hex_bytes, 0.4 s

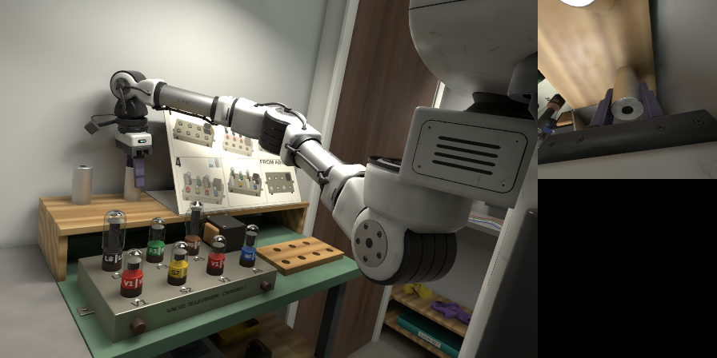R -295 225 822, 10 99 10, -66 0 75, 38. Base. Camera 385, 3 20 98, 99 -16 0

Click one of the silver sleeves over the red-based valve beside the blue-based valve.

7B77E55D5800800800FEF800800800
